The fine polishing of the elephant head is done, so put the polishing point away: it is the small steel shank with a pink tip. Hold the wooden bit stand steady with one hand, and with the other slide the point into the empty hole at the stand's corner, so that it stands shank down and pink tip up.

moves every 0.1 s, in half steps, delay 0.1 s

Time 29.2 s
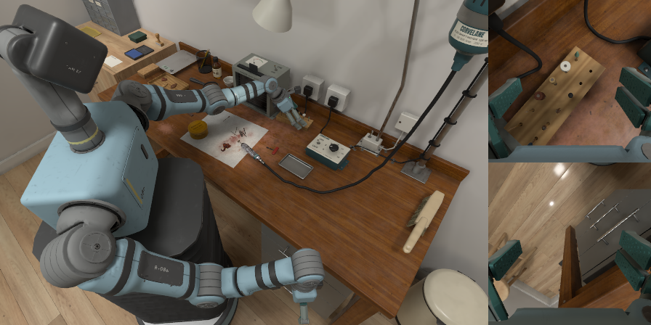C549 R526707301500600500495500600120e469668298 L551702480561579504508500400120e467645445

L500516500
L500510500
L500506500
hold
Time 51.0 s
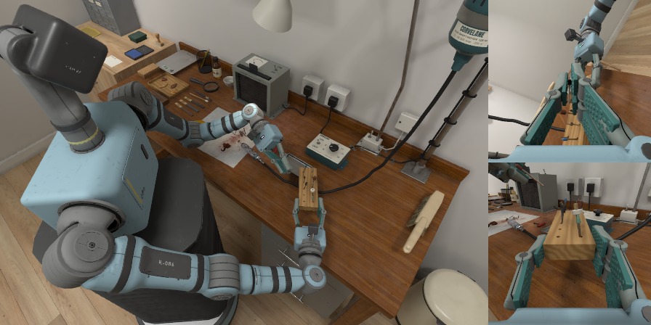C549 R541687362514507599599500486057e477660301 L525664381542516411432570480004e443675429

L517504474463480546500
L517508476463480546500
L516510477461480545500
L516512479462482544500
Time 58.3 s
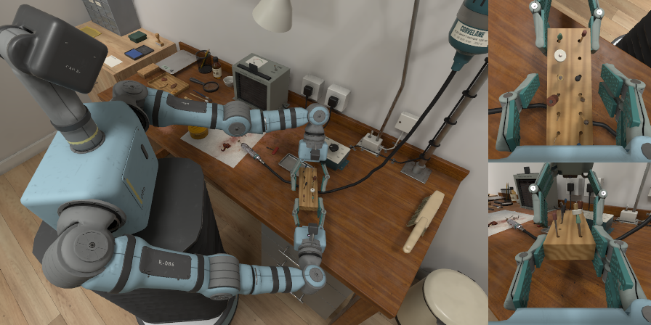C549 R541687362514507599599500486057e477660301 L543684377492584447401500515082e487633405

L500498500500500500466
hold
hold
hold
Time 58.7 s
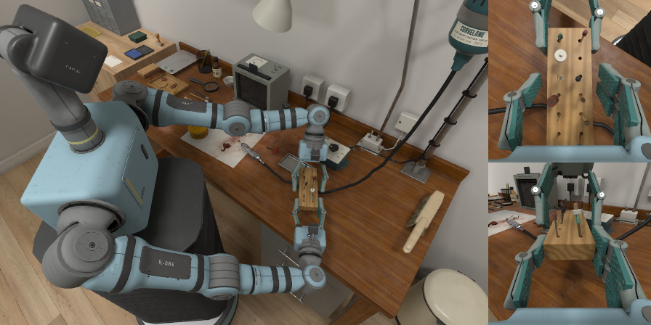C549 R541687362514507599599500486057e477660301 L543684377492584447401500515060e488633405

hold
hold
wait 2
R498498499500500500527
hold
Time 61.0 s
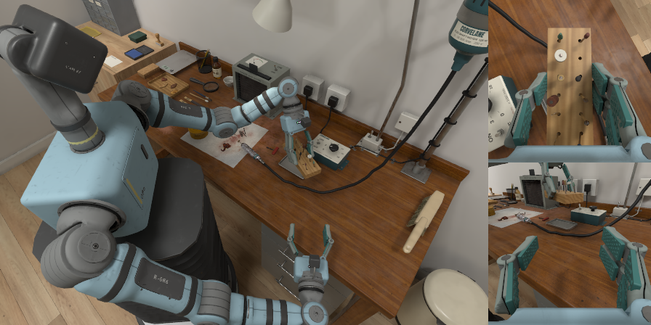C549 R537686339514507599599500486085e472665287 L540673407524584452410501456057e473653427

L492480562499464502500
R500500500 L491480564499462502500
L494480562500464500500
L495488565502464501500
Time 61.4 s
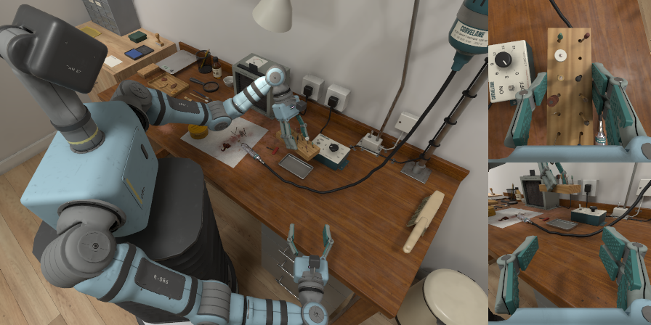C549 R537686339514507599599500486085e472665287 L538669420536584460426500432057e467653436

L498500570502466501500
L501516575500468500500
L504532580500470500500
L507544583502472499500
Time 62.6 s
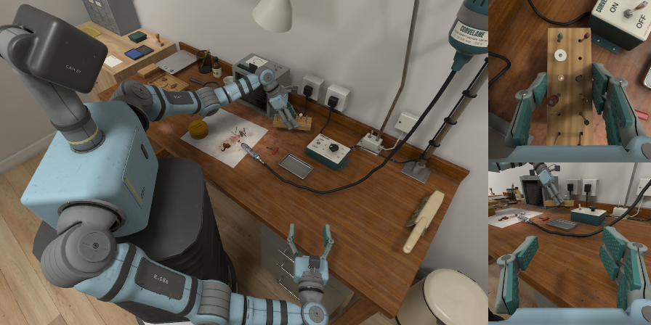C549 R537686339514507599599500486085e472665287 L543695471552585488479499402057e462648448

L511538520
L508530508
L505520503
L502512501500500500500
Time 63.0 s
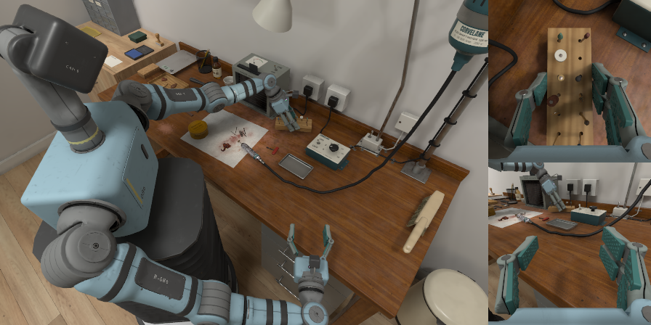C549 R538686339514507599599500486085e472665287 L546703475553584490482500402057e467643446

L501506498
hold
L501502498
hold
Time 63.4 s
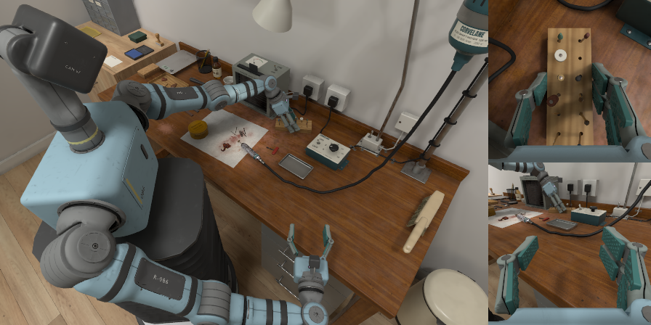C549 R537686339514507599599500486085e472665287 L546704475553584490482500402057e468641446

hold
L501504498502500501516
hold
L501502498500500500500
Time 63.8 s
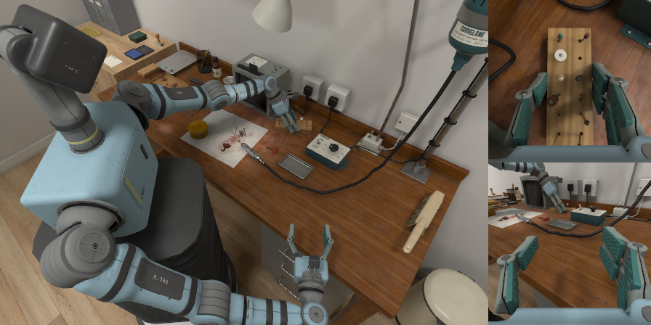C549 R537686339514507599599500486085e472665287 L546704475552585490482500402064e468642446

hold
L500498500
L500492500
L500482500
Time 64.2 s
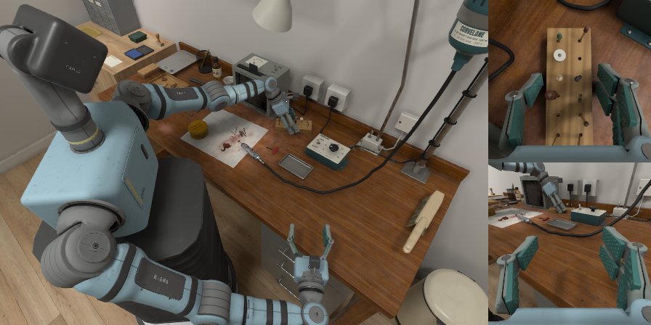C549 R537686339514507599599500486085e472665287 L546704475552585490482500402074e468642446

L498466499
L499452498
L493442494
L490434491
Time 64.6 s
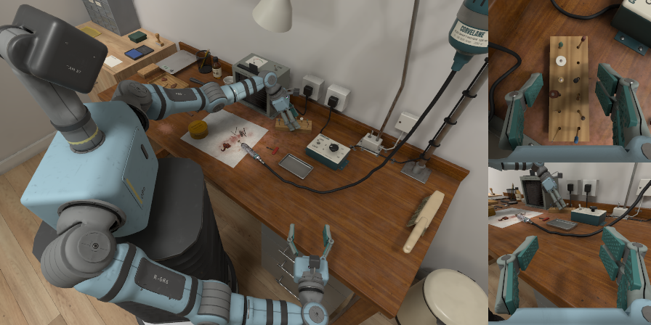C549 R537686339514507599599500486085e472665287 L546695474553585491482500402074e463646448

L484438483
L478444475
L475452471
L475462471
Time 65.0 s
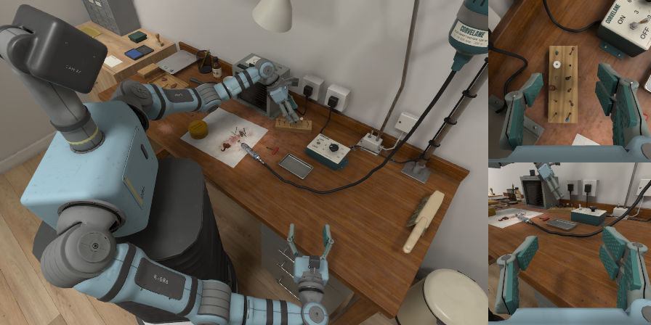C549 R537686339514507599599500486085e472665287 L541682470553585491482501402074e457649452

L480474476
L485484486
L494492492
L499498498
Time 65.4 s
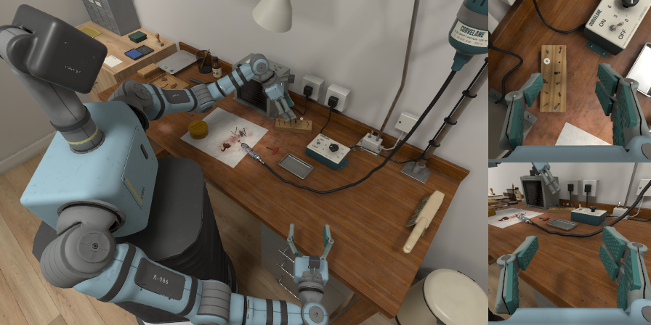C549 R537686339514507599599500486085e472665287 L538677466553584491482501402074e454650453

hold
hold
hold
hold
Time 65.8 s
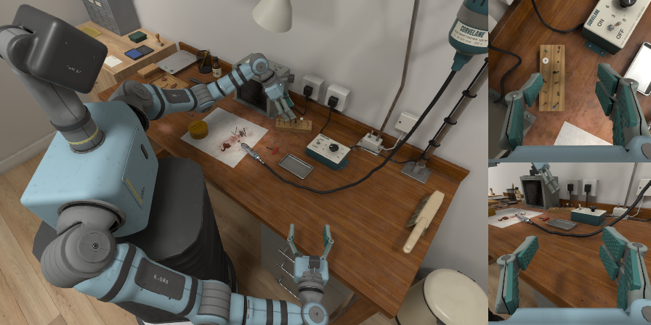C549 R537686339514507599599500486085e472665287 L538677466552585490482500402074e454649453

hold
hold
hold
hold
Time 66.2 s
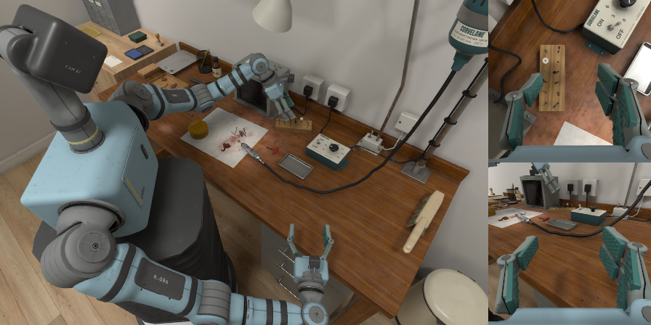C549 R537686339514507599599500486085e472665287 L538677466552585490482500402074e454649453

hold
hold
hold
hold
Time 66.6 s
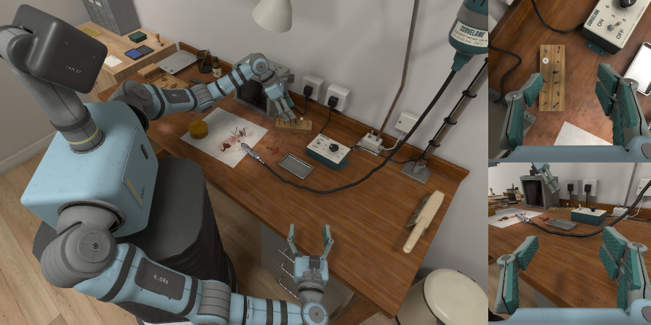C549 R537686339514507599599500486085e472665287 L538677466552585490482500402074e454649453

done
